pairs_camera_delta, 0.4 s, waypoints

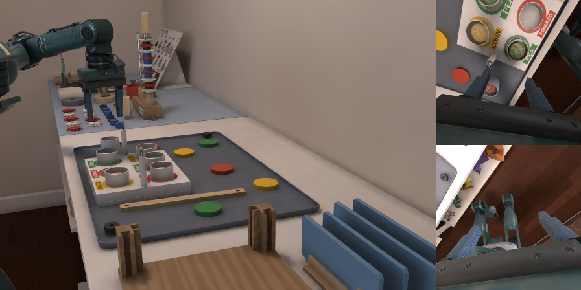R -415 -45 715, 2 96 29, -27 28 -92, 110. L -292 -80 1330, 2 96 28, -87 16 -46, 66. Base. Camera 448, -2 -96 -29

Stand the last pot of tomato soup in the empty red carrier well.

R: position x=+0 y=+0 z=+0 | L: position x=-17 y=+34 z=+126 rotation rx=+0.1 ry=+0.0 rz=+0.1 | base forward=+0 left=+0 turn_left=+0.0
